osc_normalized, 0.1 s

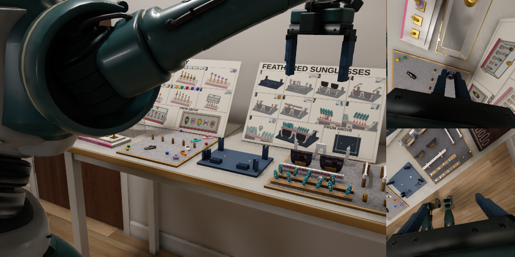R 489 -257 297, 0 0 -100, 0 -100 0, 110. L 462 379 116, 1 1 -100, 89 46 1, 19. Base. Camera -120 -647 376, 58 76 -28, 79 -61 1

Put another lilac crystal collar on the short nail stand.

[0.000, 0.000, 0.000, 0.000, 0.000, 0.000, -1.00, -0.135, 0.033, 0.015, 0.001, -0.001, 0.053, 0.81, 0.000, 0.000, 0.000]
